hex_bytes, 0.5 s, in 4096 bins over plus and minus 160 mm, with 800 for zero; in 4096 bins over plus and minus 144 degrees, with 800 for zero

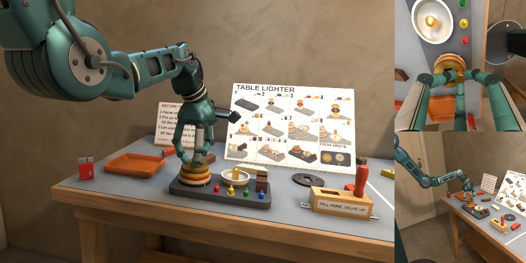R -1 212 575, -5 100 -4, -76 -6 -65, 17, tips 0 -17 151, 14 8 152, -15 8 152. Base. Camera 300, 1 24 97, 100 -4 0

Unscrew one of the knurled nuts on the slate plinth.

8007FC7FA8027F788BD8E8007A981987E86483977B857839800800800
